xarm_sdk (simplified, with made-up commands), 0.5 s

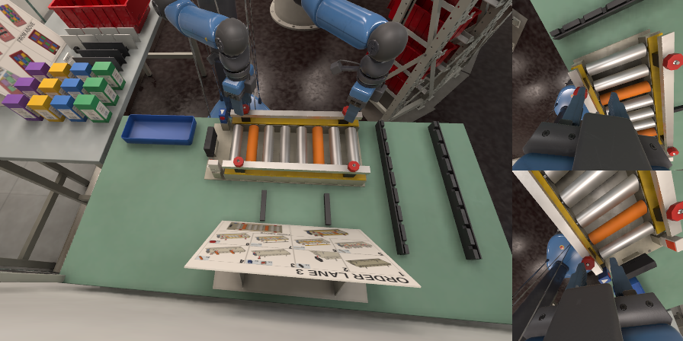R 507 61 163, 0 0 -100, 84 -54 0, 45. L 586 388 160, 0 0 -100, 74 -68 0, 45. Base. Camera 1015 79 730, -44 -1 -90, 12 99 -6
right.set_servo_cartesian([506.8, 60.8, 163.0, 179.8, 0.1, 57.4])
right.set_gripper_position(403)
left.set_servo_cartesian([586.0, 387.8, 159.8, 179.8, -0.1, 47.5])
left.set_gripper_position(404)
base.move(0.0, 0.0, 0.0)

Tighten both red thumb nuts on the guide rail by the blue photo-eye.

right.set_servo_cartesian([499.8, 62.3, 169.9, 179.9, 0.1, 88.6])
left.set_servo_cartesian([573.5, 389.9, 169.6, 179.9, 0.0, 79.1])
base.move(-0.5, 0.1, 0.0)
